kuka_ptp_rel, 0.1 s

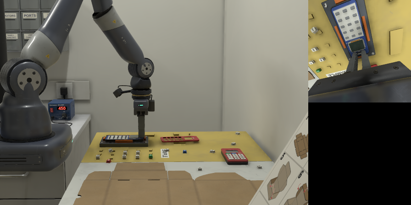R joints -31 40 103 0 37 31, 393 203 38, 0 0 -100, 0 100 0, 14. Torso joints 517. Base. Camera 434 -1257 393, 0 99 -17, 100 0 -1

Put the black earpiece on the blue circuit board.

GRIP(28.1)
